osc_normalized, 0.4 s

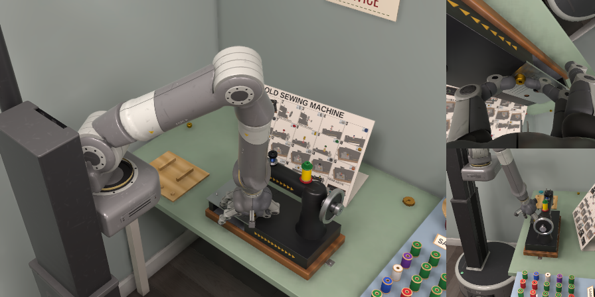R 439 -156 88, 30 23 -93, -60 80 1, 15, tips 0 -21 157, 30 95 176, 0 17 159, -30 94 177. Base. Camera -517 -943 1321, 57 54 -62, 67 -74 -2

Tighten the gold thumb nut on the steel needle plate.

[0.006, -0.011, 0.000, -0.008, 0.002, -0.396, 1.00, 0.000, 0.000, 0.000, 0.000, 0.000, 0.000, 0.000, 0.000, 0.000, 0.000, 0.000, 0.000, 0.000, 0.000, 0.000]
